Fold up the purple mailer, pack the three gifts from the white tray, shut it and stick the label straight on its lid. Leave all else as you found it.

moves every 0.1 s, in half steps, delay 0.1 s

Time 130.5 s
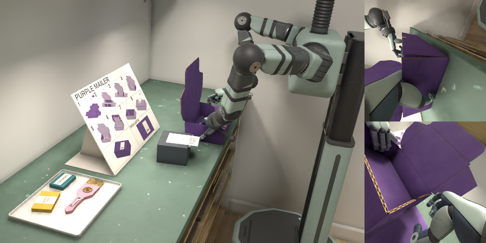C524 R552660660468595498406468487030t513510591i513569591m505536563r492534555e579565703 L530670594445583513482504402005t515469604i517452603m504451605r489449603e555570530

R532448533506484492500 L502504499
R502462522505480496500 L497504497502494506500
R475476513506478498500 L494504493502486506500
R460482511506476498500 L489504491501484504500r501505498
R455482510504476499500 L487504489501484504500
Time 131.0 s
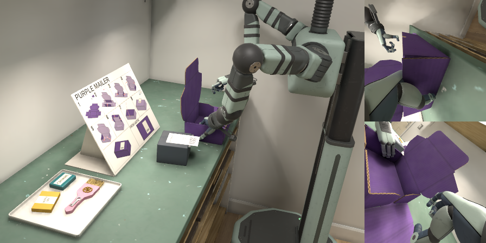C524 R550650666472596498409473467030t513510591i513569591m505536563r492534555e586547702 L529670593444582509489504401005t515469604i517452603m504450605r489449603e555571529

R455482510504476499500 L487502489501482504500
R460484513504476499500 L489502491501482504500
R463488514504476499500 L489502491501484504500
R465492516504476501500 L489504491501484504500i500505498r500503499
R472498520505476503500 L492506494
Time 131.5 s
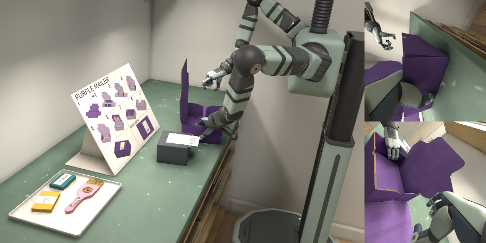C524 R540647669474596495418476448030t513510591i513569591m505536563r492534555e588542701 L526670590443582502503504400005t515469604i517452603m504450605r489449602e556572528

R479502522505476503500 L495510497
R482508526503478503500 L497514497499498504500
R485514529504478505500 L497516497
R485516529505478505500 L497518497
R487514528505478503500
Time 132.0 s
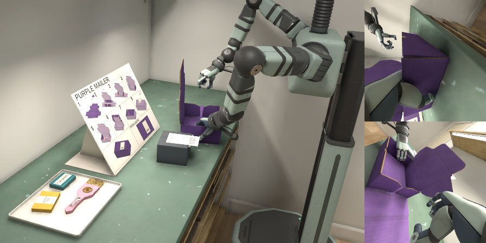C524 R534649676472596493434476429030t513510591i513569591m505536563r492534555e587547705 L526670590443582500506504400005t515469604i517452603m504451605r489449603e555572528

R492508517502486501500
hold
L496516495
hold
R498506501
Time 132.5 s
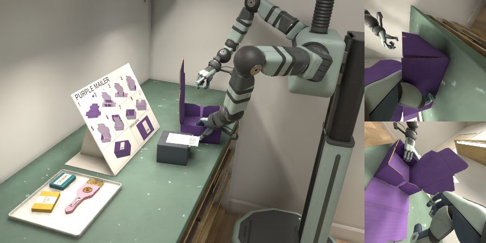C524 R533650679472596493438476425030t513510591i513569591m505536563r492534555e587549706 L526670590443582500506504400005t515469604i517452603m504451605r489449603e555572528

R491536513496502499500
R484566525493504498500
R484578531491506496500
R485576527491506496500
R490564515
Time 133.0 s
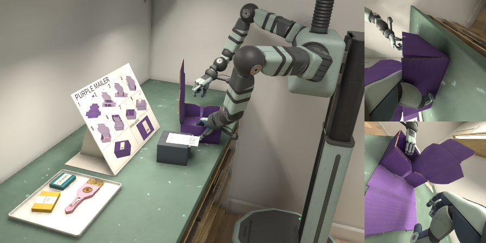C524 R529668685474596487435473429030t513510591i513569591m505536563r492534555e584567712 L526670590443582500506504400005t515469604i517452603m504451605r489449603e555572528

R495550505
R500534500
R499520498
R500510492
R500506485
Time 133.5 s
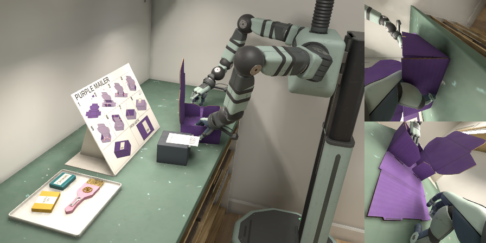C524 R529674685473596487435472430030t512511591i513569591m505536563r492534555e582575712 L526670590443582500506504400005t515469604i517452603m504451605r489449603e555572528

R499506482
R499506482t501499500
hold
hold
Rt503500500
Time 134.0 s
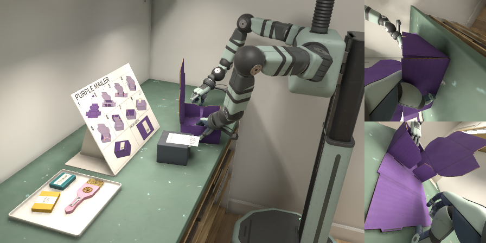C524 R529674682474596488435473429030t511510591i513569591m505536563r492534555e581574711 L526670590443582500506504400005t515469604i517452603m504451605r489449603e555572528

Rt504500500
R500506494
R500506492t505500500
R499506490
R501506487
R501504487t506501500
R501496487496500501500
R502486485495498504500
R502474483489492507500t507502499
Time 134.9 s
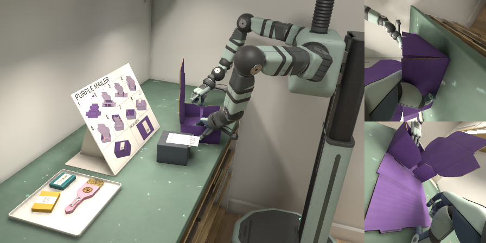C524 R529673682473595487435472429032t511508592i513569591m505536563r492534555e582573711 L526670590443582500506504400005t514469604i517452603m504451605r489449603e555572528

R503466481484486511500
R506462478483484513500t507504498
R507460471481482514500t508504498
R504462468479482514500t508504498
R504468468477482513500t508504498
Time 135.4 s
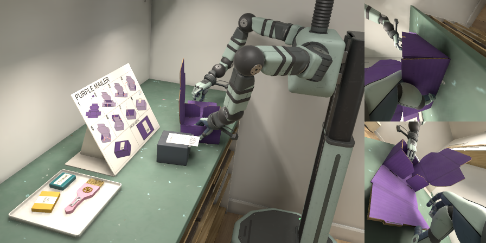C524 R529663679465588469451455426031t511509591i513569591m505536563r492534555e585575716 L526670590443582500506504400005t514469604i517452603m504451605r489449602e555572528

R505470465478482510500t508504498
R504470464481484507500
R504468462489486505500t506499499
R500460461497488503500t501497500
R500454454498490501500t496497501
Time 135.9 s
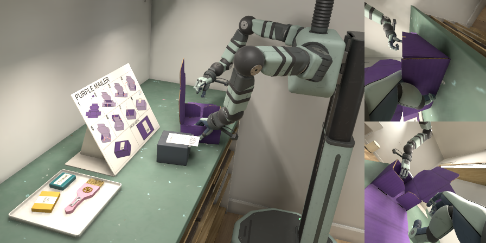C524 R530653669465581453465443426027t519513590i513569591m505536563r492534555e585574715 L526670590443582500506504400005t514469604i517452603m504451605r489449602e555572528

R500456446499492498500t494497501
R498462438503494497500
R495466435506498498500
R491470430506500498500
R488474425506500498500
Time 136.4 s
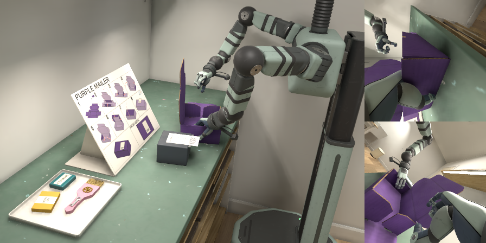C524 R529643653469583455467446423030t513510591i513569591m505536563r492534555e581562706 L526670590443582500506504400005t514469604i517452603m504451605r489449602e555572528

R489484424
R493492438502502499500
R497484497509512502500
R504472559516520506500
R526474586516520506500
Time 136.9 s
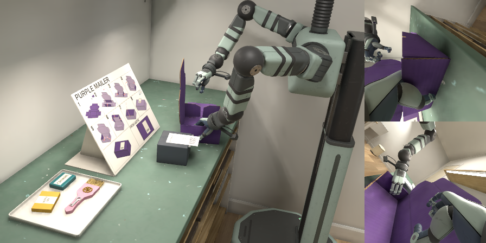C524 R528638647464586464461452421030t513510591i513569591m505536563r492534555e582552700 L526670590443582500506504400005t514469604i517452603m504451605r489449602e555572528

R543482588514516505500
R551490586511514503500
R550498582511512503500
R536514586509512504500
R518530588505512503500
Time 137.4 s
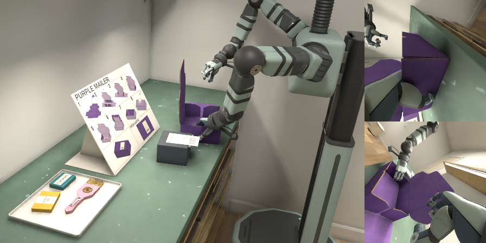C524 R539636669457588479453458422030t513510591i513569591m505536563r492534555e593545711 L526670590443582500506504400005t514469604i517452603m504451605r489449603e555572528

R504544588503512503500
R498548582503512503500
R497530551502508501500
R498510517
hold
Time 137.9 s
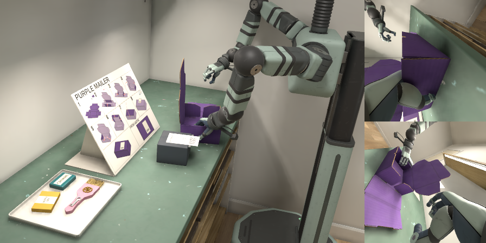C524 R540645688454587485447459426030t513510591i513569591m505536563r492534555e595553719 L526670590443582500506504400005t514469604i517452603m504451605r489449602e555572528

hold
R475536492493496489500
R455572487488492480500
R453584488488490480500
R464582489490492486500
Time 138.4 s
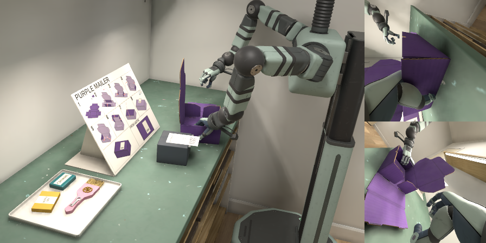C524 R532658686464590477447460426030t513510591i513569591m505536563r492534555e589566718 L526670590443582500506504400005t514469604i517452603m504451605r489449603e555572528

R483576492494496493500
R495566491498496499500
R500542477495494504500
R502516462491492507500
R501472458489488507500
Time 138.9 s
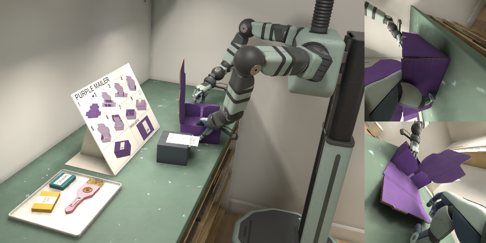C524 R530672682467589470450456426030t513510591i513569591m505536563r492534555e585583717 L526670590443582500506504400005t514469604i517452603m504451605r489449603e555572528

R501440460489484507500
R502454477
R500482492
hold
R500500500
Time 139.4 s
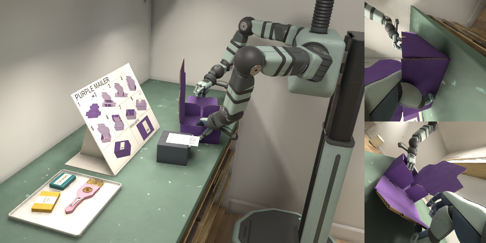C524 R531663675467586462457450424030t513510591i513569591m505536563r492534555e585578716 L526670590443582500506505400005t514469604i517452603m504451605r489449603e555572528

Ri500498500
R504500499500498500500i500495500
R506500498500496500500
R508500498i501495500
R508500498500498500500i501495500
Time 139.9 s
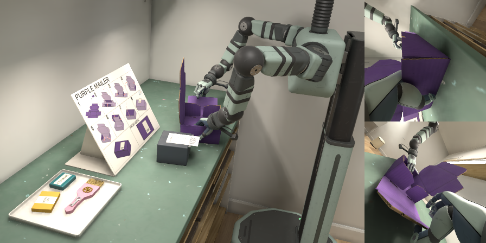C524 R532663675467586462459450424027t513510591i514563592m505536563r492534555e585578716 L526670590443582500506505400005t514469604i517452603m504451605r489449603e555572528

R508498498500496500500i501495500
R508498498i500495500
Ri500495500
Ri500495500
R501500498i501495500
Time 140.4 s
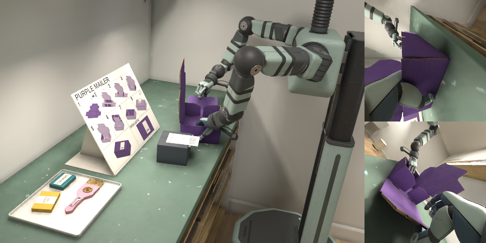C524 R533663675468586461460450423024t513510591i514556592m505536563r492534555e585578716 L526670590443582500506505400005t514469604i517452603m504451605r489449603e555572528

Ri501495500
R499498498i500495500
R499498498i500495500
Ri500495500
Ri501495500
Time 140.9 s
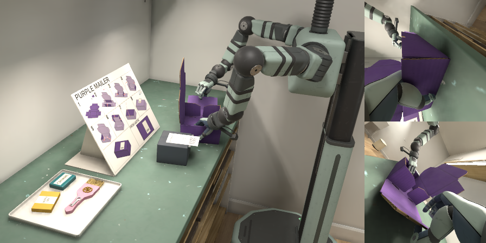C524 R533663674468586461460450423020t513510591i515548592m505536563r492534555e585577716 L526670590443582500506505400005t514469604i517452603m504451605r489449603e555572528

Ri501495500
R499498498t500501500i500499500
Rt500504500i500498498m500500499r500500499
Rt501508499i501495496m500500497r500500498
Rt501512498i502492494r500500497
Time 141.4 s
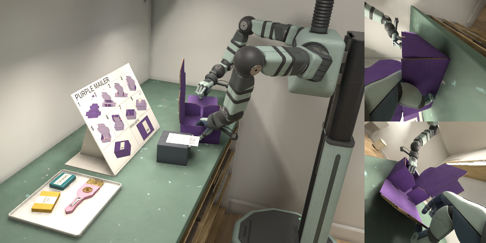C524 R533663674468586461460450423014t513514591i516543590m505536561r492534555e585577716 L526670590443582500506505400005t514469604i517452603m504451605r489449603e555572528

R501496496m500500497
R498478486502500499500t501509498i501492497m500500497r500500498
R497460476505500496500t501510497i501492498r500500498
R498454469509500495500t502510497m500500497r500500498
R497454466509500495500t502510496i501493496r500500498
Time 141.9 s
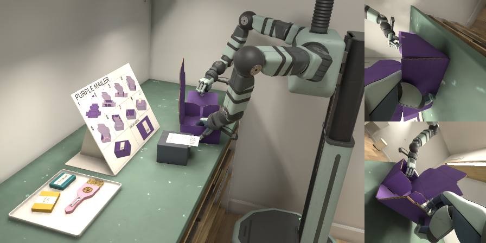C524 R533654670470589465459455421000t513524592i517536589m506537557r492534551e584568713 L526670590443582500506505400005t514469604i517452603m504451605r489449602e555572528

R494456456511500493500i502493494r500500498
R494460448516500491500t503509494i502492493m500500498r500500498
R494466441518500491500m500500498r500501498
R496476439518500489500
R494484441520500488500m500500498r500501499
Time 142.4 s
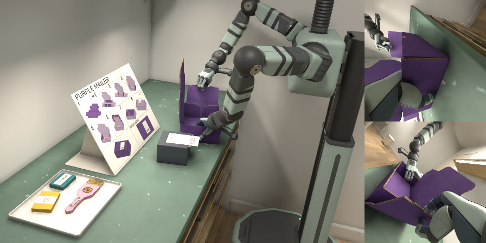C524 R532646657477595478457469415000t512524592i517536589m506538554r492535548e582550698 L526670590443582500506504400005t514469604i517452603m504451605r489449602e555572528

R495488445518502489500
R496492464511502493500
Rr500501499
R499500498500500500500
hold
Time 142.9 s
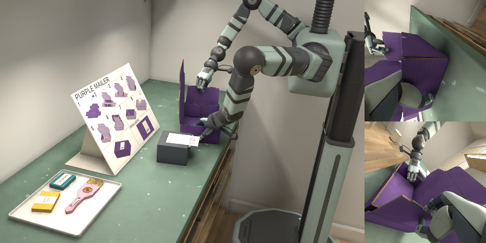C524 R532645650481597487455480413001t512525592i517537590m506538553r492536547e581544688 L526670590443582500506504400005t514469604i517452603m504451605r489449602e555572528

Rt504507496i502493494
R495500491494498502500t501503498i500498498
R491498484491496505500t500499500i500501500
R488498480491496505500
R490498480491498505500t500498500
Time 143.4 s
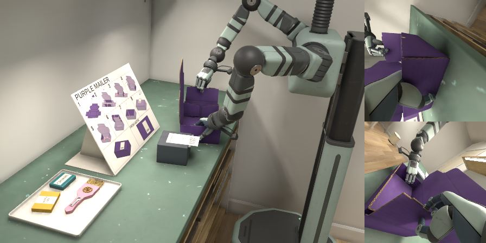C524 R531644647479596482458475413002t511523592i517539590m506538553r492536547e581546689 L526670590443582500507504400005t514469604i517452603m504451605r489449602e555572528

R490498480489496505500i500501500
R490498480489496505500t500497499i500502500
R491498484491496505500t501495499i499509501m500499503r500499503
R494496487491498505500t502492499i498517500m500500505r500499504
R497498490490498503500t502490498i497519500m500500505r500499505
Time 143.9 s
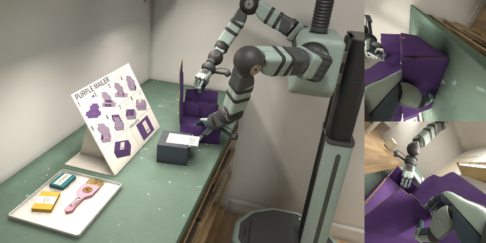C524 R528643642476593472462464415017t512515591i516552591m506538557r492535550e579551691 L526670590443582500507504400005t514469604i517452603m504451605r489449602e555572528

R499498490490498503500t500488498i497515500m500500505r500499505
R499496490491498505500t501487500i498511500m500499504r500499504
R497496488491498505500t501486504i499509500m500499503r500499503
R497498488491498505500t501489504
R499496496491498505500t501494504r500500501
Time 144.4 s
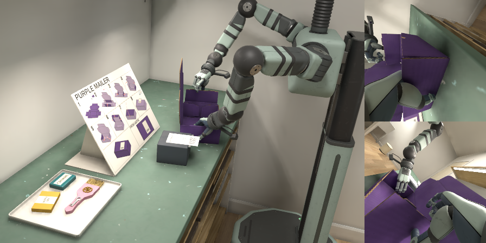C524 R528642639473589463465455418043t513497595i513568591m506536562r492533555e578554693 L526670590443582499507504400005t514469604i517452603m504451605r489449602e555572528

R501482533496508507500t500498503
R505468571503518512500t500501502m500500501
R522468587507520511500t500503501
R541480588510516508500t500505501
R551490588512514505500t500506500
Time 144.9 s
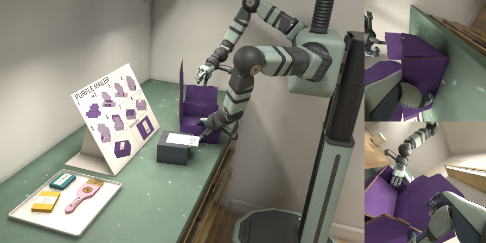C524 R533636659461588473458456421041t513499597i513569591m506536563r492534555e586547703 L526670590443582500507504400005t514469604i517452603m504451605r489449602e555572528

R551496586509514504500
R537512587507514504500t499504498
R518530588507512504500t499504497
R505544592505512503500
R496546584503512503500t500503497
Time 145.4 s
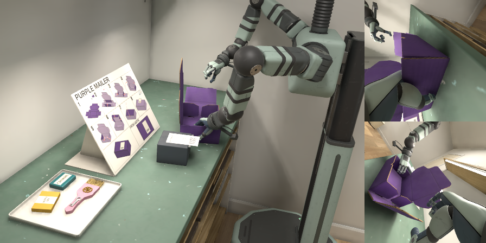C524 R539642684455588483449459424034t512506594i513569591m506536563r492534555e594549715 L526670590443582500507504400005t514469604i517452603m504451605r489449602e555572528

R496532553t500503497
Rt500503497
Rt500503498
hold
hold
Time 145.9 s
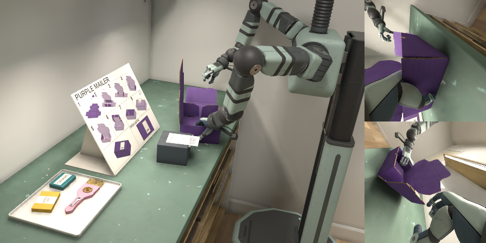C524 R539645688454587485448459425030t513510591i513569591m506536563r492534555e595553719 L526670590443582500507504400005t514469604i517452603m504451605r489449602e555572528

hold
Rt500500501i500501502
Rt501497506i500505508m499501509r500499504
Rt502490511i502512512m498508526r499501521
Rt501484511i503515510m498532539r498522542
Rt499484506i504511505m499550531r498546541
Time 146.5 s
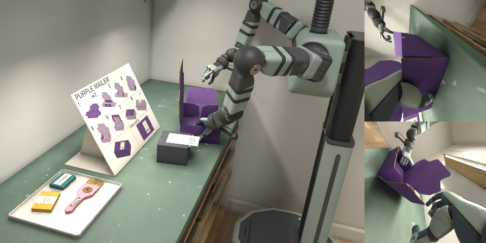C524 R539645688454587485448459425043t514503600i514579602m504540582r491532570e595553719 L526670590443582500507504400005t514469604i517452603m504451605r489449602e555572528

Rt500489501m500537515r499553523
Rt499495500i502503500m501522502r500531505
Rm500510500r500515498
Rr500507499
hold
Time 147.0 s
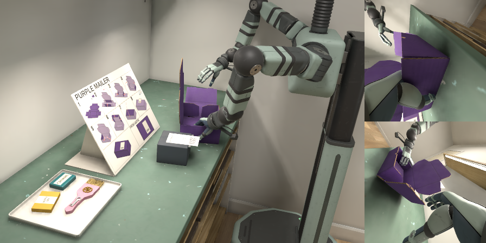C524 R539645688454587485448459425081t513490603i517589604m504588606r490586603e595553719 L526670590443582500507504400005t514469604i517452603m504451605r489449602e555572528

R499500498t500503501i500497501m500496499r500496500
R495500497t500506501i500493501m500492499r500491500
R493500496502500499500t500509501i500491501m500489500r500489500
R495500495t500511500i500490500m500489500r500490500
R495504495501500502500t500511500i500490500m500495500r500496500
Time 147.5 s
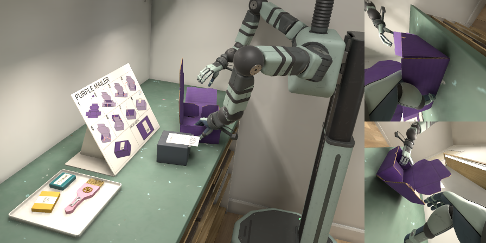C524 R538645688454587485448460424070t513497605i517580606m503579605r490579603e594553718 L526670590443582500507504400005t514469604i517452603m504451605r489449602e555572528

R495508495t500504500i500496500m500495500r500496500
R495514495t500504500i500496500m500496500r500496500
R496520495t500510500i500496500
R496524495t500501500i500499500m500499500r500500499
R496526495499500502500t500504500i500497500m500498500r500500499
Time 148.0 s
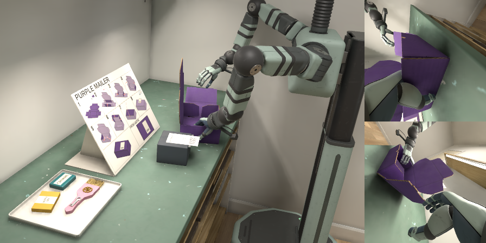C524 R537649687453587485449459425050t513509605i517571605m504572605r490572603e592557718 L526670590443582500507504400005t514469604i517452603m504451605r489449602e555572528

R497522488499498502500t500497500i500501500m500499500
R497516482500494500500m499500500r500499500
R493510473500490500500i500501500m500501500
R493502467500486500500
R493492458500482500500
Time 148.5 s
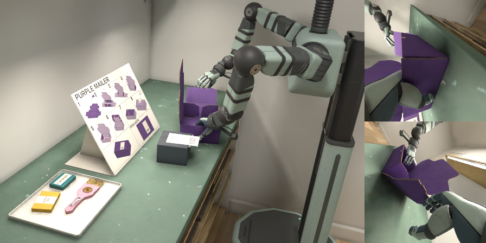C524 R535653681454586481455458421052t513507605i517572606m503572605r490572602e589562716 L526670590443582500507504400005t514469604i517452603m504451605r489449602e555572528

R490482447501476502500
R489478439501470504500
R489480437501468504500
R489484437501470502500
R489492439501470502500
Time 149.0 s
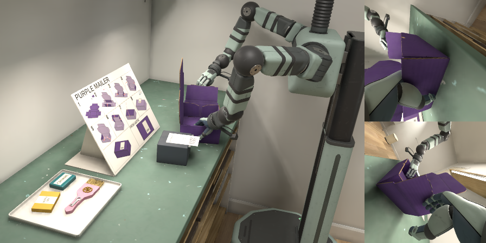C524 R532648664458585469478458412052t513507605i517571605m503572605r490572602e583560708 L526670590443582500506504400005t514469604i517452603m504451605r489449602e555572528

R490498442502470501500
R489504445502472499500
R491512451502480501500i501501500
R494520456505488505500i501502500
R498526461510494506500
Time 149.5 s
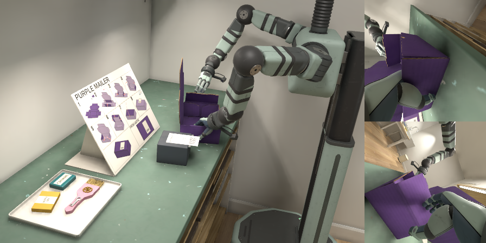C524 R530650651464586463498459409051t513507605i517568605m504572605r490572602e577564699 L526670590443582500506504400005t514469604i517452603m504451605r489449602e555572528

R498532469511496503500i501505500
R499528480511498501500
R500516492
R499506498502500499500i500502500
hold
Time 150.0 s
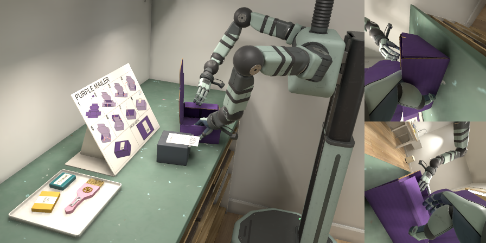C524 R530655646463587468501466406053t513507605i518573605m504572605r490572602e575565694 L526670591443582499507504400005t514469604i517452603m504451605r489449602e555572528

Ri501500500
Ri500499500
R501506498502502499500t500503500i500497500m500497500r500496500
R505518495506502498500t500505500i500495500m500495500r500495500
R505530495511502495500i500495500m500495500r500495500
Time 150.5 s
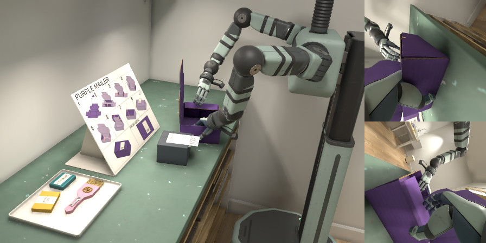C524 R530656645463588469500467406051t513508605i518573605m504570605r490570602e575565694 L526670591443582499507504400005t514469604i517452603m504451605r489449602e555572528

R501538498516500489500t500504500i500494500
R498538501517496485500t500501500i500499500m499500500r500498500
R498534501516496483500t500506499i500497500m500499499r500498500
R498530501514496484500t500507499i500497500m500497500r500498500
R498524499513498488500i500496500r500497500
